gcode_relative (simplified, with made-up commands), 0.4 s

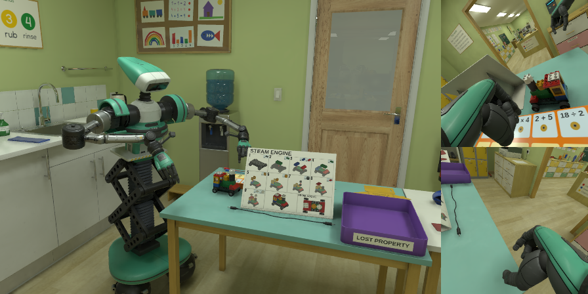R 501 -171 157, 19 38 -91, 89 -46 0, 27, tips 15 18 124, 15 76 125, 6 43 74, -10 40 66, -21 39 59. L 502 303 140, 20 -37 -91, -63 67 -40, 0, tips 21 -44 80, 17 -47 124, 6 -44 75, -10 -40 66, -22 -38 60. Base. Camera 1620 -1143 655, -64 73 -23, 75 66 1

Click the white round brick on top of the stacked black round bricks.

T1 G91 G1 X-16.1 Y-88.6 Z-3.2 A-0.2 B0.0 C1.3 S27.7
